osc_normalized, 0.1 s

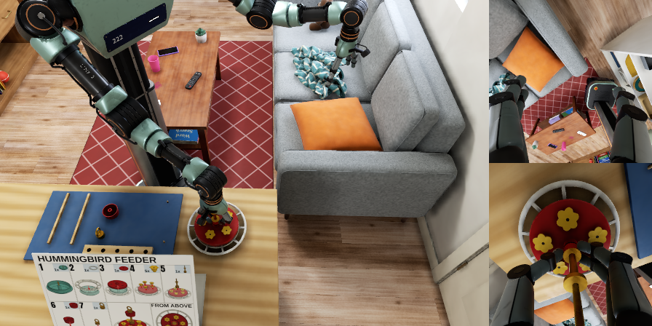R 596 -180 82, -4 0 -100, -95 -30 4, 20, tips 0 -18 144, 12 18 145, -12 19 146. L 598 486 276, 0 0 -100, 0 -100 0, 126, tips 0 75 145, 12 -74 147, -12 -74 147. Base. Camera 1045 -491 1111, -42 43 -80, 74 67 -3

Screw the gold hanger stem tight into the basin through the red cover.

[0.002, -0.001, -0.003, 0.000, 0.000, 0.000, 0.64, 0.000, 0.000, 0.000, 0.000, 0.000, 0.000, 0.000, 0.012, 0.001, 0.000, 0.000, 0.000, 0.000, 0.000, 0.000, -1.00, 0.000, 0.000, 0.000, 0.000, 0.000, 0.000, 0.000, 0.000, 0.000, 0.000, 0.000, 0.000]
